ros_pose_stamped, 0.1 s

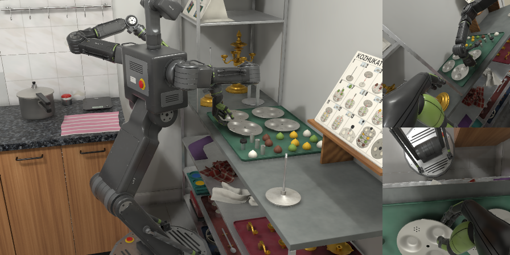R 399 -46 47, 36 -75 -55, -25 49 -83, 27, tips 15 26 124, 24 68 126, 6 68 126, -10 40 66, -21 39 60. L 231 345 313, 12 -11 -99, -72 67 -16, 96, tips 15 12 123, 21 -106 124, 4 -106 125, -13 -107 122, -28 -104 102. Base. Camera -858 -1568 800, 52 77 -37, 83 -56 -1
right_pose: {position: {x: 0.3990, y: -0.0463, z: 0.0473}, orientation: {x: -0.200, y: 0.859, z: -0.461, w: 0.101}}
right_gripper: {position: 0.0269}
right_thumb: {thumb_x: 0.0153, thumb_y: 0.0260, thumb_z: 0.1244}
right_index: {index_x: 0.0239, index_y: 0.0676, index_z: 0.1256}
right_middle: {middle_x: 0.0061, middle_y: 0.0681, middle_z: 0.1256}
right_ring: {ring_x: -0.0096, ring_y: 0.0404, ring_z: 0.0660}
right_little: {little_x: -0.0215, little_y: 0.0393, little_z: 0.0595}
left_pose: {position: {x: 0.2310, y: 0.3452, z: 0.3128}, orientation: {x: -0.399, y: 0.913, z: -0.075, w: 0.030}}
left_gripper: {position: 0.0960}
left_thumb: {thumb_x: 0.0150, thumb_y: 0.0120, thumb_z: 0.1231}
left_index: {index_x: 0.0211, index_y: -0.1057, index_z: 0.1242}
left_middle: {middle_x: 0.0040, middle_y: -0.1062, middle_z: 0.1253}
left_ring: {ring_x: -0.0125, ring_y: -0.1069, ring_z: 0.1215}
left_little: {little_x: -0.0281, little_y: -0.1044, little_z: 0.1022}
base: {forward: 0.0000, left: 0.0000, turn_left: 0.000}

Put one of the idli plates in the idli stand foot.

right_pose: {position: {x: 0.4005, y: -0.0489, z: 0.0500}, orientation: {x: -0.196, y: 0.841, z: -0.492, w: 0.107}}
right_gripper: {position: 0.0263}
right_thumb: {thumb_x: 0.0154, thumb_y: 0.0258, thumb_z: 0.1244}
right_index: {index_x: 0.0243, index_y: 0.0674, index_z: 0.1252}
right_middle: {middle_x: 0.0061, middle_y: 0.0676, middle_z: 0.1255}
right_ring: {ring_x: -0.0096, ring_y: 0.0404, ring_z: 0.0661}
right_little: {little_x: -0.0213, little_y: 0.0393, little_z: 0.0596}
left_pose: {position: {x: 0.2310, y: 0.3450, z: 0.3128}, orientation: {x: -0.399, y: 0.913, z: -0.075, w: 0.030}}
base: {forward: -0.0002, left: 0.0000, turn_left: 0.000}
